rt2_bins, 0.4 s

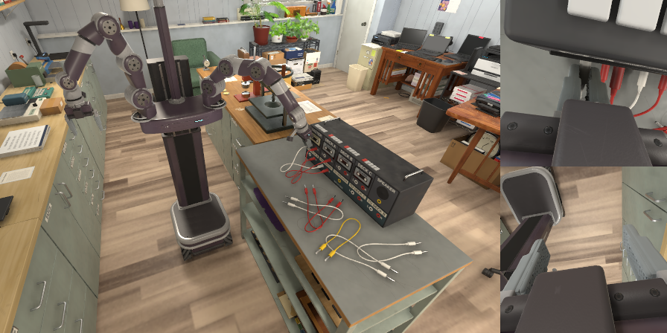R 150 -434 300, 0 0 -100, 0 -100 0, 94. L 418 593 117, -2 44 -90, 100 4 0, 12. Base. Camera 1385 -154 889, -73 31 -62, 39 92 0

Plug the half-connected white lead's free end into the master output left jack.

0 128 127 128 128 128 128 0 128 127 129 127 129 127 181 128 128 128
